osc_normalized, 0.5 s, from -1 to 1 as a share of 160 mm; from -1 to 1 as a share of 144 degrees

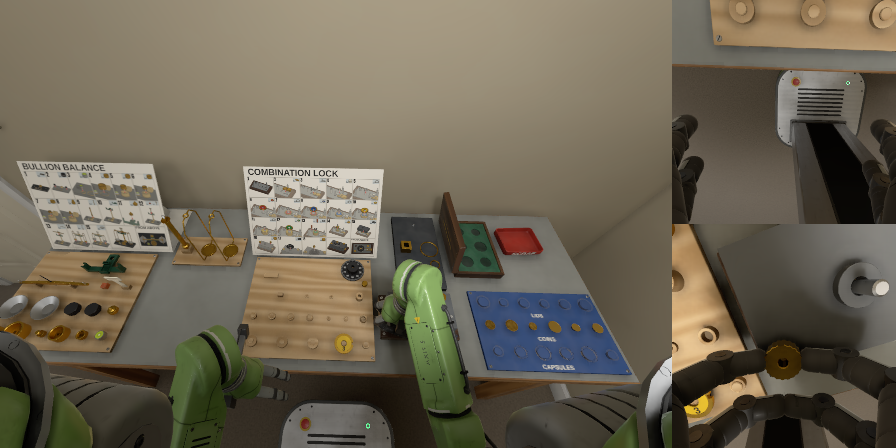R 338 -147 72, 0 0 -100, -30 -95 0, 19, tips 18 -17 131, 18 17 131, -18 5 130, -18 -6 130. L 187 187 121, 0 0 -100, 0 -100 0, 126, tips 18 74 147, 18 -74 147, -18 -74 147, -18 74 147. Base. Camera 104 2 807, 61 1 -79, 2 -100 0

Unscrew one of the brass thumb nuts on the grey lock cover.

[-0.006, -0.048, 0.010, 0.000, 0.000, 0.173, 0.66, 0.000, -0.057, 0.032, 0.000, 0.096, 0.043, 0.000, 0.079, 0.044, 0.000, -0.082, 0.044, 0.000, 0.000, 0.000, 0.000, 0.000, 0.000, -1.00, 0.000, 0.000, 0.000, 0.000, 0.000, 0.000, 0.000, 0.000, 0.000, 0.000, 0.000, 0.000, 0.000, 0.000, 0.000]
